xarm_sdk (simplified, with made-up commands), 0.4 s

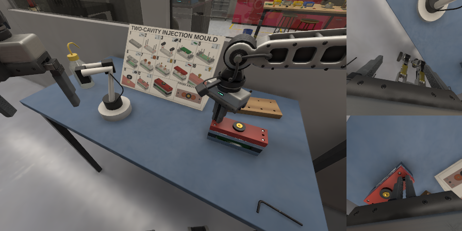R 420 -171 930, 0 0 -100, 84 54 0, 8. L 349 250 1071, 0 0 -100, 20 -98 0, 110. Base. Camera 121 -6 1253, 70 -5 -71, -6 -100 0
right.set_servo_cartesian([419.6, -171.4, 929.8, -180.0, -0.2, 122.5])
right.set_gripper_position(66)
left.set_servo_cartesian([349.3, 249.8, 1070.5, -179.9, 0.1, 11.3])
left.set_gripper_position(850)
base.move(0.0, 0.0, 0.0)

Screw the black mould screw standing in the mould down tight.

right.set_servo_cartesian([419.3, -170.6, 929.7, -179.9, -0.2, 74.5])
right.set_gripper_position(3)
left.set_servo_cartesian([349.5, 250.0, 1070.5, -179.9, 0.0, 11.3])
base.move(0.3, 0.1, 0.0)
